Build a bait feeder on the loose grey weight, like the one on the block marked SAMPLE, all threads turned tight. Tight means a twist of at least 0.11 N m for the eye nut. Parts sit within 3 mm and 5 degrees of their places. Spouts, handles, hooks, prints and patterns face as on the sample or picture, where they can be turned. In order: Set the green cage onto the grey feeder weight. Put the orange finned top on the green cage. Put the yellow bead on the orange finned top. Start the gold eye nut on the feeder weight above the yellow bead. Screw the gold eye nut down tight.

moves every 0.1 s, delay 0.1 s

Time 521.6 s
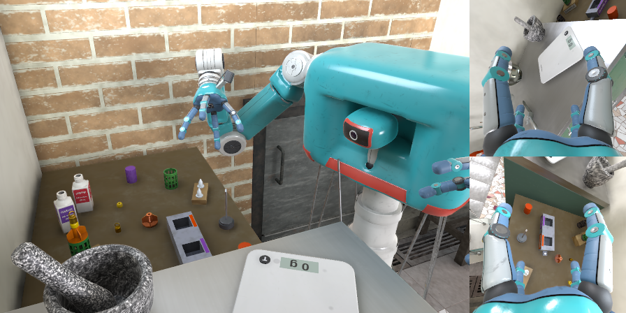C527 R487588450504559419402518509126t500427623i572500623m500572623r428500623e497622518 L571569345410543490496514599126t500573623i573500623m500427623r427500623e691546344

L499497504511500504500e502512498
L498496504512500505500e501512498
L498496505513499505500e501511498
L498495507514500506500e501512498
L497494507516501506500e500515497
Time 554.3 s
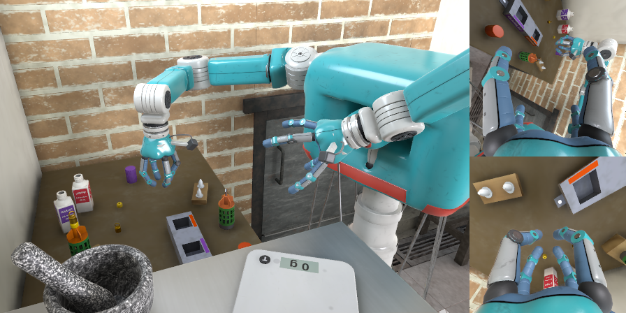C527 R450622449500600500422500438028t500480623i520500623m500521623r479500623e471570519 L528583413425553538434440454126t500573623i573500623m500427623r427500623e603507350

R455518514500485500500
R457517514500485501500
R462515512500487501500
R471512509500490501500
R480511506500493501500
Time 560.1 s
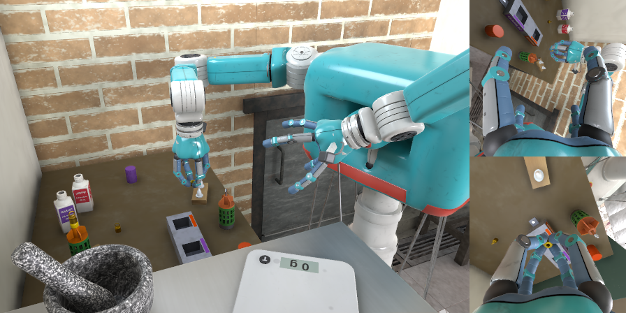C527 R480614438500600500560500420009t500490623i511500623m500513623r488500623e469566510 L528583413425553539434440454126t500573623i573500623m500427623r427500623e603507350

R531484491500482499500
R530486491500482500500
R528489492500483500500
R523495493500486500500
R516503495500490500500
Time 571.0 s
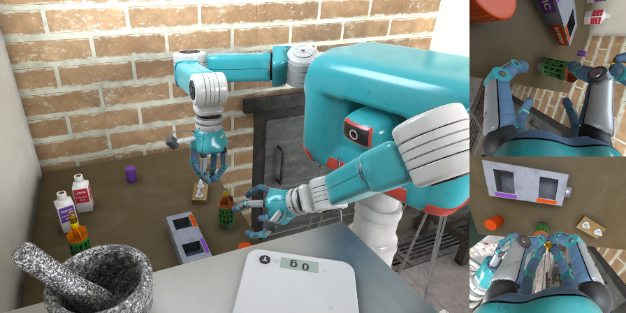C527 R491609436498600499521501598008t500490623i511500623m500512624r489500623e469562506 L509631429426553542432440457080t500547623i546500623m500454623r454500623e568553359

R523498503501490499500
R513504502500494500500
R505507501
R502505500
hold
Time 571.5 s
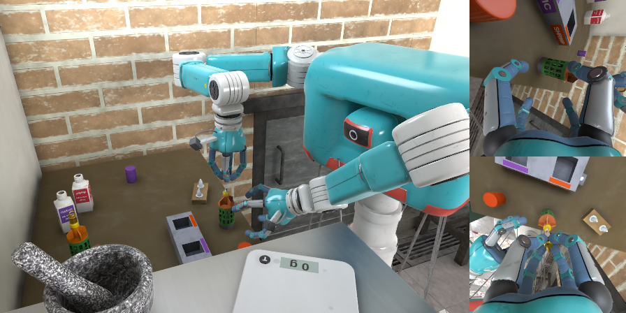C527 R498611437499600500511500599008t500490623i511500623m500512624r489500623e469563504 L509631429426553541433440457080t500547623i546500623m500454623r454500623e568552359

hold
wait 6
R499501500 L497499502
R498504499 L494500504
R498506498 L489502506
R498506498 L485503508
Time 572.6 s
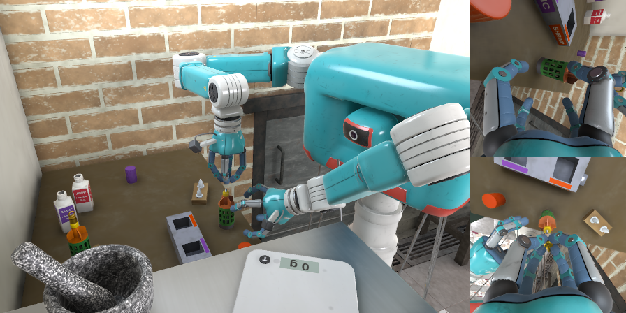C527 R497613437499600500511501599008t500490623i511500623m500512624r489500623e469564504 L507632430426553541433440457080t500547623i546500623m500454623r454500623e567553361

R499506499 L482504509
R501505500 L481503509
R501504500 L483503510
R501503500 L484504510
R501502501 L488503507
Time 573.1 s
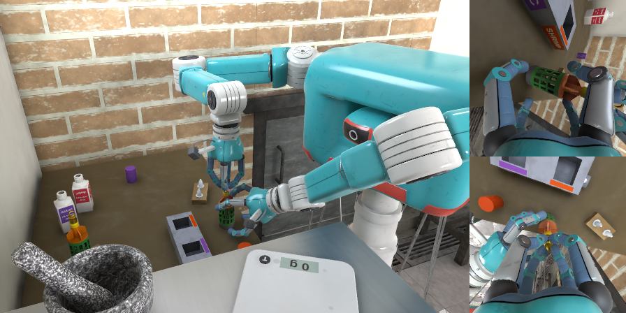C527 R496616436499600500511500599008t500490623i511500623m500512624r490500623e469566504 L497634435426553542432440457080t500547623i546500623m500454623r454500623e563557368

R501501501 L493501504
R500500500 L497500502
hold
hold
hold
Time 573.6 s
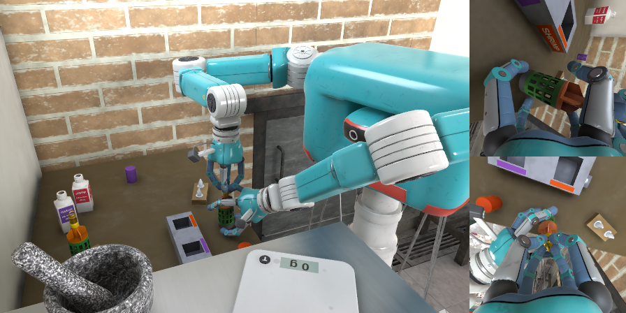C527 R496617436499600500511501599008t500490623i511500623m500512624r490500623e469566504 L494635437426553542433440457080t500547623i546500623m500454623r454500623e563559370

R501499501t500508496i490501495m501488494r511501494 L501499501499501501500t500495500i495500500m500505500r505500500
R501500501t500506497i492501496m501490495r509501495 L501500500
Rt500505497i494501497m501491496r507501496 Lt500495500i495500500m500505500r505500500
Rt500505498i495501498m501492497r506501497 L500500500500499500500t500495500i495500500m500505500r505500500
Rt500504498m501493497r505501498 L500501501t500495500i495500500m500505500r505500500
Ri496501498m501493497 Lt500495500i495500500m500505500r505500500
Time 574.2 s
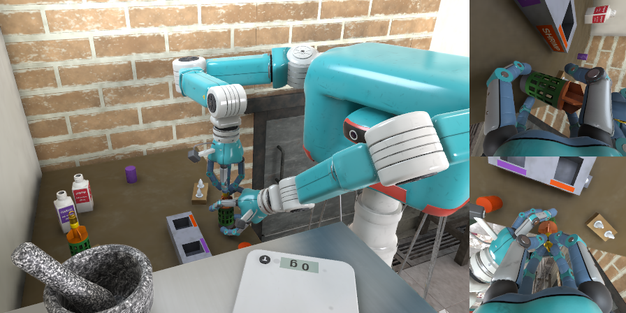C527 R496617436499600499511501599009t500490624i512500623m500512624r489500623e469567504 L494636437426553541433439457068t500541623i540500623m500459623r459500623e563559370

Rm501494497r504500498 L501500500t500495500i495500500m500505500r505500500
Rm501494497 L501500500t500495500i495500500m500505500r505500500
Rt500504498m501494497 L500500500t500495500i495500500m500505500r505500500
Rm501494498 L500500501t500495500i500500499m500505500r505500500
Ri496500499m501494498 Lt500495500i501500500m500506500r506500500
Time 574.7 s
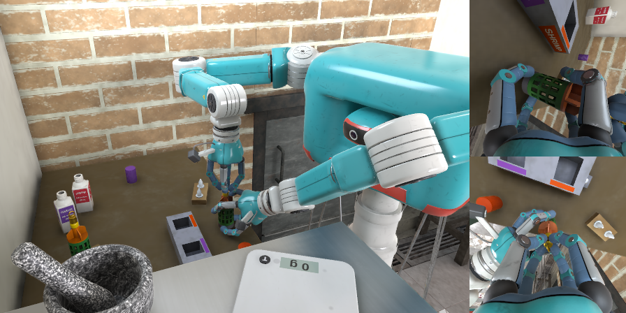C527 R496617436499600499511501599009t500490624i512500623m500512624r489500623e469567504 L494637436426553541433439457054t500533623i535500623m500466623r466500623e563560370

Rm501494498 L501499501t500495500m500500499r505500500
Rm501494498 Lt500495500m500499500r505500500
Rm501494497r504500498 Lt500501500r506500500
Rt500503499m501494498 Lt500501500r506500500
Rm501494498 Lr506500500
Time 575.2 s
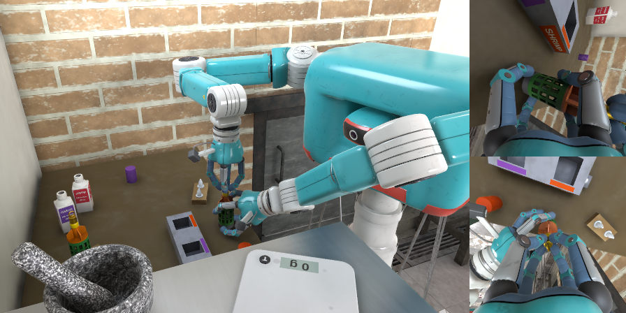C527 R496617436499600499511501599009t500490624i512500623m500512624r489500623e469567504 L494637436426553541433439457051t500530623i537500623m500466623r473500623e563560370

Rt500505498i494500497m501493497r506500498 Lt500499500i498500500m500502500r502500500
Rt500509495i490500494m501488493r511500494 Lt500497499i496500499m500504499r503500498
R501501501500504500500t500511494i487500492m501485491r514500492 Lm500504499
R501501500500518500500m501485491 Lr503500498
R500500500500533500500t500510495m501485492r513500493
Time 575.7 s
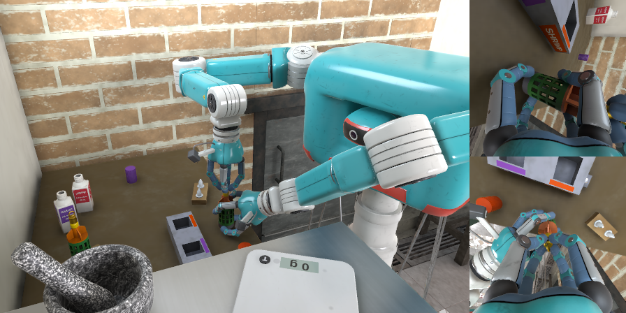C527 R497617436499600500517501599008t500490623i511500622m500511623r490500623e469567503 L494637436426553541433439457049t500529623i536500623m500467623r475500623e563560370

R500500501499545500500m501485492
R501500501499551500500
R501500501499554499500
R500500500499554500500
R500500501499554500500
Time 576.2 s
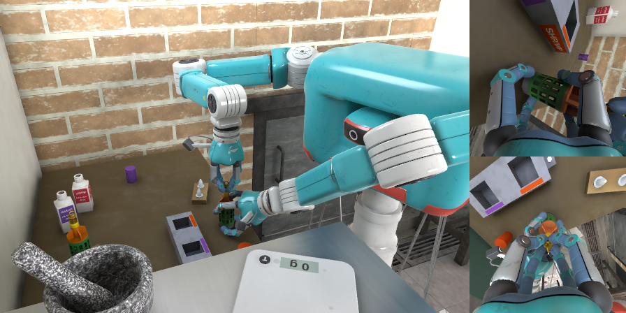C527 R497617436499600500587501549008t500490623i511500622m500511623r490500623e469568503 L494637436426553541433439457048t500529623i536500623m500467623r475500623e563560370

R501499501499554500500
R501499501499554500500
R501500500499554500500
R501500500499553500500m501485492e500501499
R500499500499553500500i488500494m501485493
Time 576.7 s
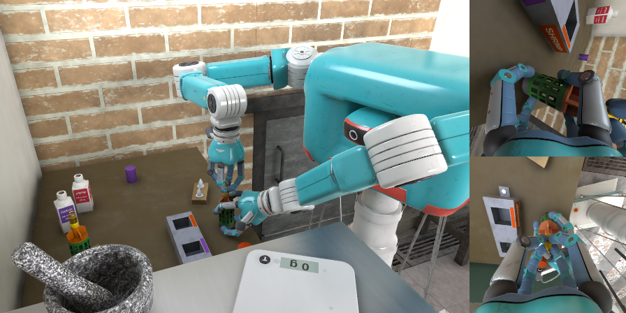C527 R497617436499600500588501452008t500490623i511500622m500511623r489500623e470570503 L494637436426553541433439457048t500529623i536500623m500467623r475500623e563560370

R500499501498553500500m501485493
R501500501498553500500m501485492
R501500500499554499500
R501499500499553499500
R500499500499554500500
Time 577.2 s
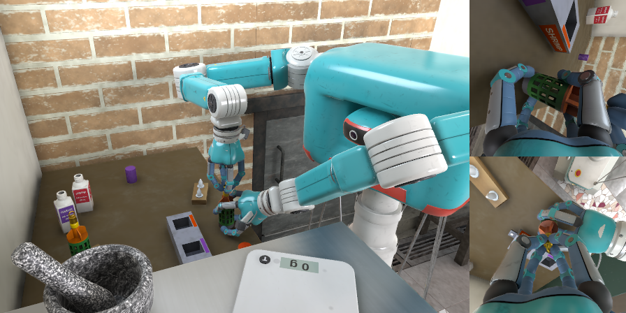C527 R497617436499600500506500400007t500490623i511500622m500511624r489500623e470572503 L494637436426553541433439457048t500529623i536500623m500467623r475500623e563560370

R500500500499553500500
R501500500499554500500
R501499501499553500500
R500499501499553500500
R500499500498553500500e500501501
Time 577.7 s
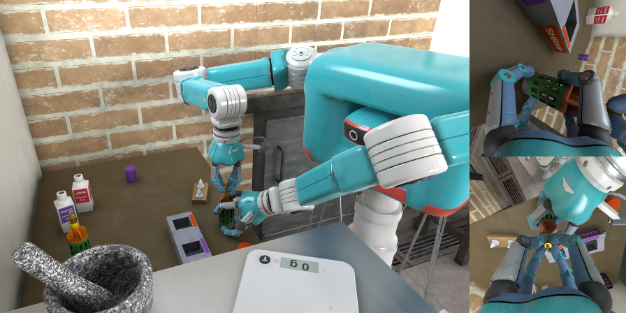C527 R497617436499600500419499441007t500490623i511500623m500511624r489500623e470574503 L494637436426553541433439457048t500529623i536500623m500467623r475500623e563560370

R500499500498554500500
R501499501499553500500
R501499501499553500500
R500499500499553500500
R500499500499547500500
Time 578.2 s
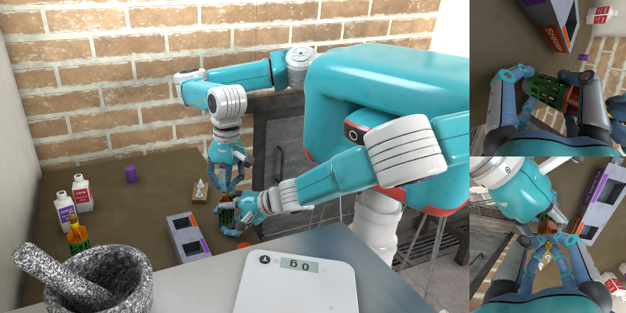C527 R496617436498600500407499538008t500490623i511500623m500511624r489500623e470576503 L494637436426553541433439457048t500529623i536500623m500467623r475500623e563560370

R501499501499540500500
R501499501499524500500
Rm501485491
Rt500510494m501485491
Rm501485492
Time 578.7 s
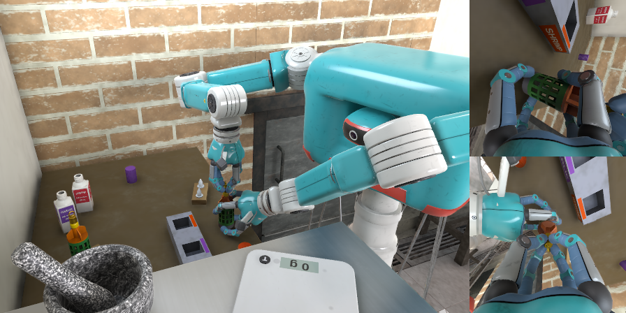C527 R497617436499600500435499576007t500490623i511500623m500511623r489500623e471577503 L494637436426553541433439457048t500529623i536500623m500467623r475500623e563560370

Rt500508496i491500495m501489494r509500495
Rt500503499i497500499m500496499r503500499
R500499501500496500500t500499500i501500500m500501500r499500500
R500499501501482500500t500498500i502500500m500502500r498500500
R500500500501467500500t500497500i503500500m500503500r497500500
R501500500501456500500t500496500i504500500m500504500r496500500
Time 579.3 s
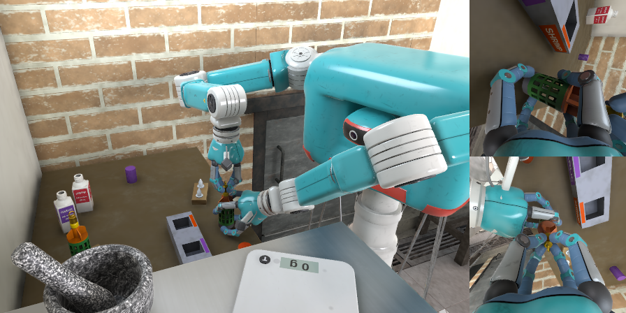C527 R496618436499600500417499556012t500488624i513500623m500514624r487500623e471576503 L494637436426553541433439457048t500529623i536500623m500467623r475500623e563560370

R501499501501450500500t500493500i506500500m500506500r493500500
R501498500501447500500i504500500m500504499r495500500
R501498500500446500500t500497499r497500500
R500498500501447500500
R500498501501447501500
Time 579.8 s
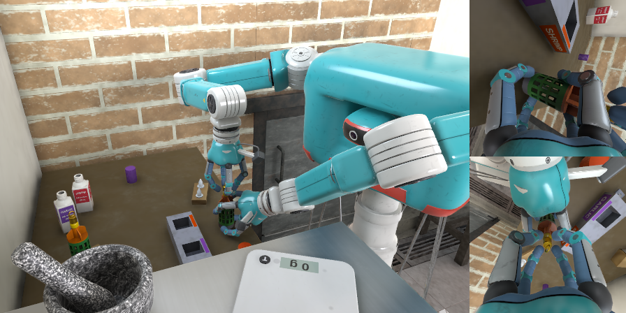C527 R496618436499600500407499462023t500482623i518500623m500518623r482500623e470574503 L494637436426553541433439457048t500529623i536500623m500467623r475500623e563560370

R501499500501447500500
R501499500501447500500e499493501
R501498500501447500500
R501498501501447501500
R500499501501446500500
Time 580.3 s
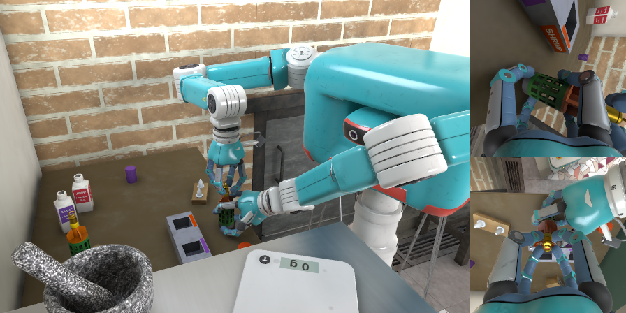C527 R497618436499600500482500402023t500482623i518500623m500518623r482500623e470571503 L494637436426553541433439457048t500529623i536500623m500467623r475500623e563560370

R500499501501446500500
R501499500501447500500
R501498500501446501500
R501498500501447501500
R501498501501447500500
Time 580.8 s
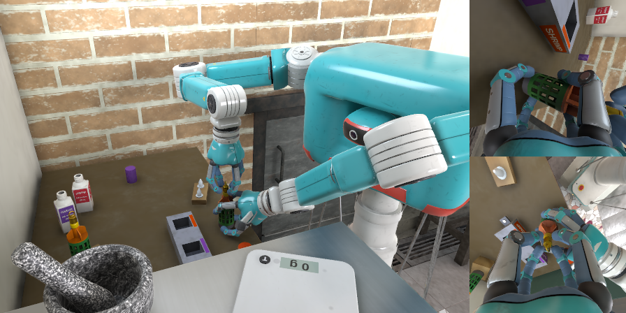C527 R496618436498600500574501432023t500482623i518500623m500518623r482500623e470570503 L494637436426553541433439457048t500529623i536500623m500467623r475500623e563560370

R501499501501447500500
R500499500501446500500
R500499500501446500500
R501499501501447501500
R501498501501447501500
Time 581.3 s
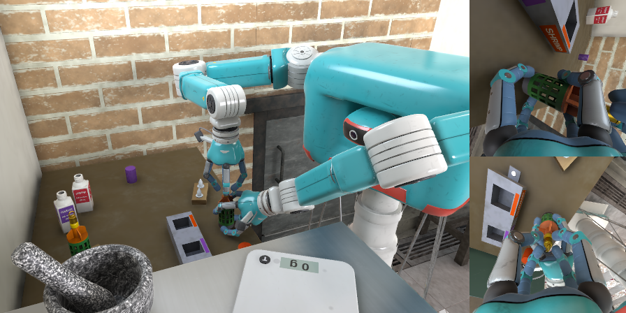C527 R496618436499600500596501526023t500482623i518500623m500518623r482500623e470569503 L494637436426553541433439457048t500529623i536500623m500467623r475500623e563560370

R501498500501446500500
R500499500501447500500
R500499501501447501500
R501498501501447501500
R501498501501447500500
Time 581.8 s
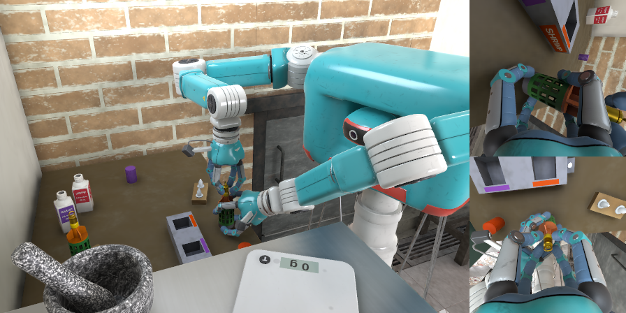C527 R496618436498600500529500596023t500482623i518500623m500518623r482500623e469568503 L494637436426553541433439457048t500529623i536500623m500467623r475500623e563560370

R500499500501452500500
R500499500501460500500
R501499500500477500500
R501498501500492500500
hold
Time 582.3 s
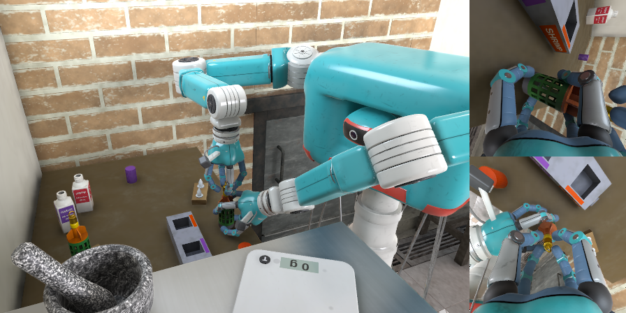C527 R496618436499600500472500596023t500482623i518500623m500518623r482500623e469567503 L494637436426553541433439457048t500529623i536500623m500467623r475500623e563560370

hold
R501499500t500503500i496500500m500496500r504500500
R501499500500501500500t500504500i495500500m500495500r505500500
R501499500500502500500r505500500
Rt500504500i495500500m500495500r505500500
R501499501499502500500t500504500i495500500m500495500r505500500
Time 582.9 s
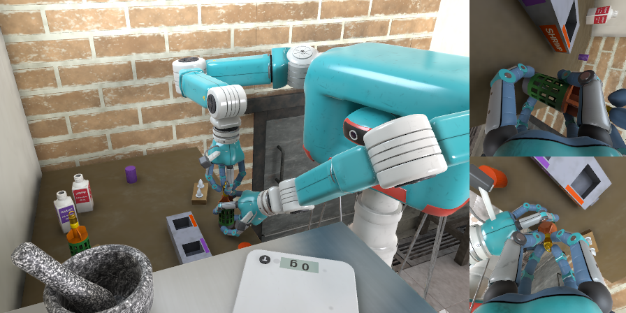C527 R496618436499600500473499596015t500485623i514500623m500514623r486500623e469567503 L494637436426553541433439457048t500529623i536500623m500467623r475500623e563560370

R501499501499505500500t500504500i495500500m500495500r505500500e500497501
R501499501500518500500t500504501i499500500m500500499r501500500
R501499500500532500500t500502499i495500497m500495497r505500497
R500499500499543500500t500505496i490500494m500490494r510500494
R500499501499550500500t500508494i485500491m500485492r515500491
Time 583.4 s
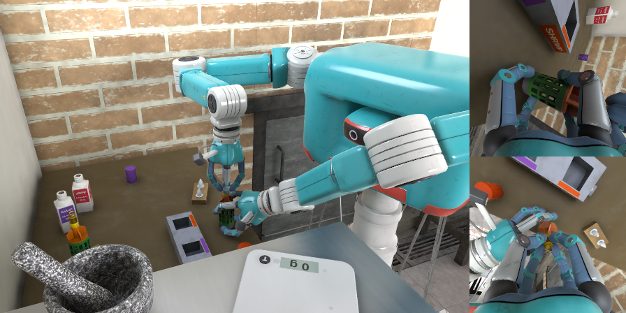C527 R497618436499600500509500600010t500489624i512500623m500513623r488500624e469567503 L494637436426553541433439457048t500529623i536500623m500467623r475500623e563560370

R501498501499553500500i486500492r514500492
R501498500498553500500t500507496i487500493m500487493r513500493
R501498500498553500500
R500498501499553500500
R500498500499552500500
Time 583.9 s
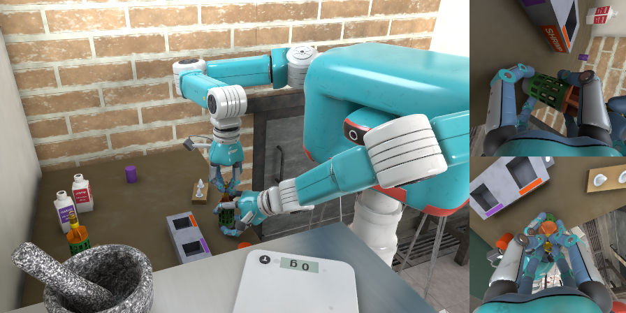C527 R497618436499600500588501547008t500489622i511500623m500511622r489500623e470569504 L494637436426553541433439457048t500529623i536500623m500467623r475500623e563560370

R501498500499553500500
R501498501499553499500
R501498501499553499500e500499500
R501498500499553500500
R501498500499553500500
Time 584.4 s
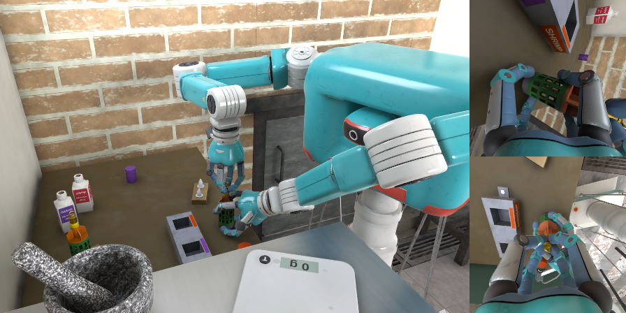C527 R497618436499600500587501451008t500489622i511500623m500511623r489500623e470569503 L494637436426553541433439457048t500529623i536500623m500467623r475500623e563560370

R501498501499553500500
R500498501499554500500
R501498500499553500500
R501498500499553500500
R501498501499553500500
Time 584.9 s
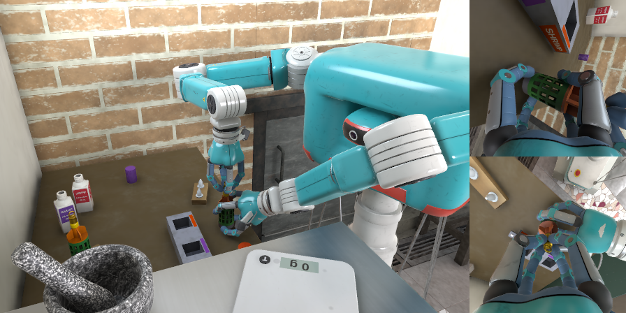C527 R497618436499600500505500400008t500489622i511500623m500511623r489500623e470572503 L494637436426553541433439457048t500529623i536500623m500467623r475500623e563560370

R500498501499553500500
R500498500499553500500
R501498500499553500500
R501498501499553500500
R501498501498553500500
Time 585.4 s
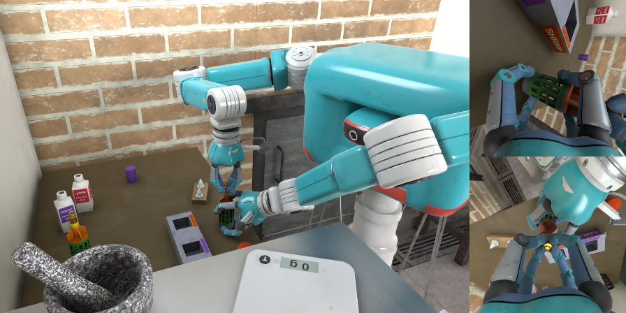C527 R497618436499600500418499443008t500489622i511500623m500511623r489500623e470574503 L494637436426553541433439457048t500529623i536500623m500467623r475500623e563560370

R501498500498553500500
R501498500499553500500
R501498501499553500500
R500498501499552500500e500501501
R500498501499547500500
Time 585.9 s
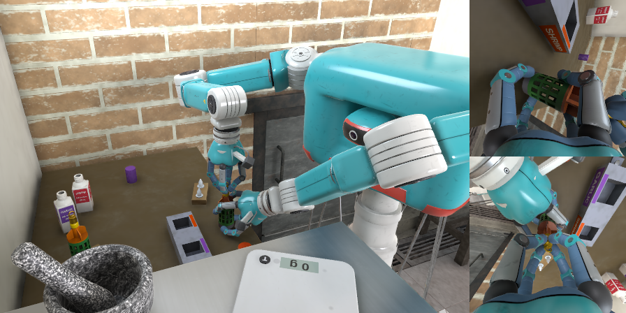C527 R497618436499600500408499538008t500489622i511500623m500511623r489500623e471576503 L494637436426553541433439457048t500529623i536500623m500467623r475500623e563560370

R501498500499540500500
R501498500499524500500
R501498501500508500500
hold
hold
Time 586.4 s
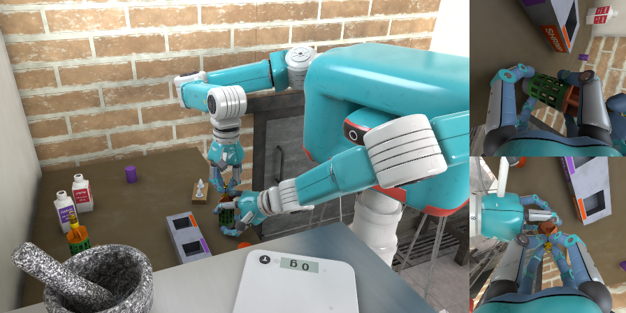C527 R497618436499600500435499576008t500489622i511500623m500511623r489500623e471577503 L494637436426553541433439457048t500529623i536500623m500467623r475500623e563560370

Rt500505497i490500495m500491496r510500495
R500498500500496500500t500502499i497500498m500497498r504500498
R500498500500482500500t500499500i501500500m500501500r499500500
R501498501501467500500t500498500i502500500m500502500r498500500
R501498501501456500500t500497500i503500500m500503500r497500500
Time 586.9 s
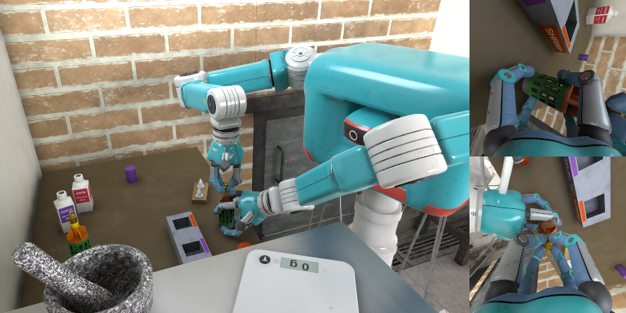C527 R496618436499600500422499563011t500488622i512500623m500513623r488500623e471576503 L494637436426553541433439457048t500529623i536500623m500467623r475500623e563560370

R501498500501450500500t500496500i504500500m500504500r496500500
R501498500501447500500
R500499501501447500500i503500500r496500500
R500499501501447500500t500498500i503500500m500502500
R501499501501447500500t500498501i502500500
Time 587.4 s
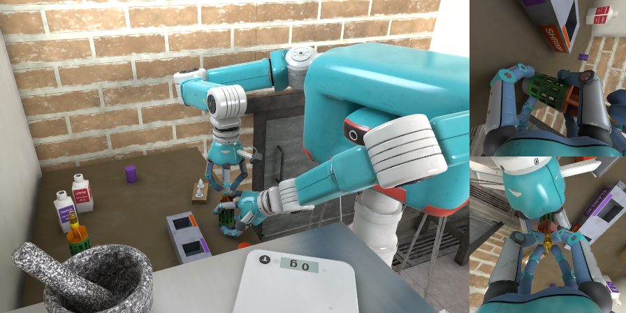C527 R496618436499600500404499472019t500484622i516500623m500517623r483500623e470574503 L494637436426553541433439457048t500529623i536500623m500467623r475500623e563560370

R501498500500447500500
R501498500500447500500
R501499500501447501500
R500499501501447501500
R500498501501446500500e499493501
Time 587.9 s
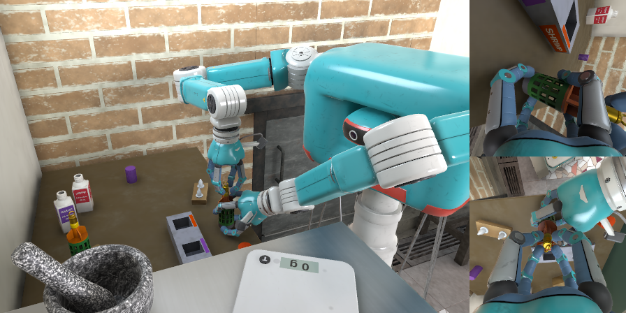C527 R497618436499600500472499404022t500482623i518500623m500518623r482500623e470572503 L494637436426553541433439457048t500529623i536500623m500467623r475500623e563560370

R501498501501447500500
R501499500501446501500
R501499500501446501500
R501498500501447500500
R501498501501447500500
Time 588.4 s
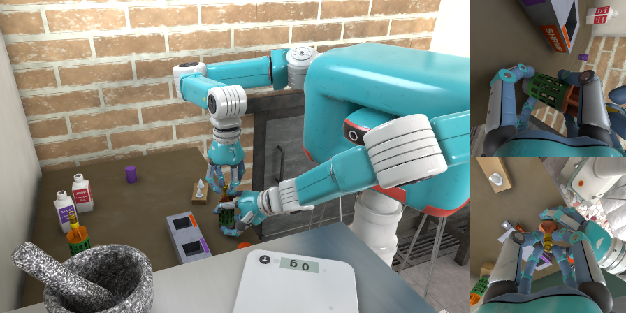C527 R497618436499600500567501426022t500482623i518500623m500518623r482500623e470570503 L494637436426553541433439457048t500529623i536500623m500467623r475500623e563560370

R500499501501446501500
R501499500501447501500
R501499500501447500500
R501498500501447500500
R500498501501447501500
